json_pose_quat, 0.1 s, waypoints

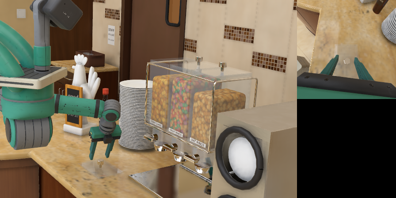R 106 618 70, -28 38 -88, 80 60 0, 64. Camera 646 -1270 825, -17 96 -24, 98 18 4
{"arm": {"position": [0.106, 0.618, 0.070], "rotation": [0.218, -0.435, -0.867, -0.109], "gripper": 0.064}}

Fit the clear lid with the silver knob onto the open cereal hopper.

{"arm": {"position": [0.119, 0.600, 0.070], "rotation": [0.216, -0.450, -0.859, -0.113]}}
